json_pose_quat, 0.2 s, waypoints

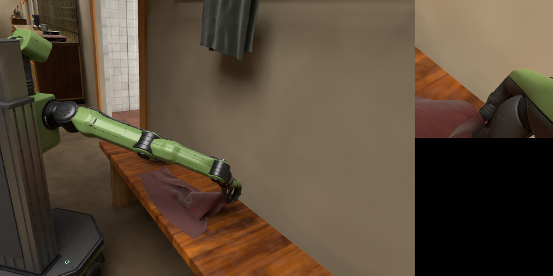R 143 -817 107, 12 5 -99, 84 -53 7, 0, tips 17 39 124, 21 54 126, 4 53 125, -13 48 122. Camera -913 -887 796, 92 15 -37, 19 -98 7
{"arm": {"position": [0.143, -0.817, 0.107], "rotation": [0.008, 0.873, 0.484, 0.063], "gripper": 0.000, "thumb": [0.017, 0.039, 0.124], "index": [0.021, 0.054, 0.126], "middle": [0.004, 0.053, 0.125], "ring": [-0.013, 0.048, 0.122]}}

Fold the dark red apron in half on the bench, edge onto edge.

{"arm": {"position": [0.150, -0.823, 0.100], "rotation": [0.028, 0.876, 0.477, 0.063], "thumb": [0.016, 0.048, 0.121], "index": [0.021, 0.046, 0.123], "middle": [0.004, 0.050, 0.123]}}
